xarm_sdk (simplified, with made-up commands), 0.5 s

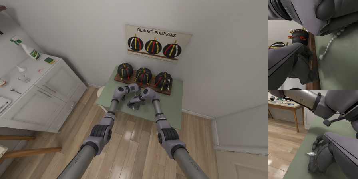R 479 10 817, -46 9 -88, 36 93 -10, 11, tips 16 28 108, 22 64 109, 5 44 74, -11 40 66, -27 37 59. L 681 -8 847, 68 -9 -73, -3 99 -14, 10, tips 15 -28 108, 22 -65 110, 5 -43 74, -11 -40 66, -27 -38 59. Base. Head 0 60. Camera 227 0 1592, 50 0 -87, 0 -100 0
right.set_servo_cartesian([478.8, 10.1, 816.9, -173.6, -27.5, 155.9])
right.set_gripper_position(93)
right.move_thumb(16.1, 28.1, 107.8)
right.move_index(22.4, 63.8, 108.6)
right.move_middle(5.0, 43.6, 74.1)
right.move_ring(-11.3, 40.2, 66.1)
right.move_little(-27.0, 37.2, 58.7)
left.set_servo_cartesian([680.7, -8.2, 847.0, -168.7, 42.0, -170.7])
left.set_gripper_position(93)
left.move_thumb(15.4, -28.3, 108.0)
left.move_index(22.5, -64.6, 109.6)
left.move_middle(5.0, -43.1, 73.8)
left.move_ring(-11.3, -40.1, 66.3)
left.move_little(-27.1, -37.7, 59.2)
base.move(0.0, 0.0, 0.0)
head.move(0.1, 59.9)

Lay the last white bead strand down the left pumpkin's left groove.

right.set_servo_cartesian([477.1, 9.0, 812.2, -172.9, -28.2, 155.6])
right.set_gripper_position(0)
right.move_thumb(16.9, 39.3, 105.0)
right.move_index(21.9, 52.7, 105.7)
right.move_middle(5.0, 43.7, 68.9)
right.move_ring(-11.4, 40.3, 60.8)
right.move_little(-27.0, 37.4, 54.5)
left.set_servo_cartesian([680.8, -8.1, 847.2, -168.8, 42.1, -170.7])
left.set_gripper_position(94)
left.move_thumb(15.4, -27.7, 108.3)
left.move_index(22.8, -65.3, 109.8)
left.move_middle(5.0, -43.2, 73.7)
left.move_ring(-11.5, -40.0, 65.5)
left.move_little(-27.4, -37.9, 58.8)
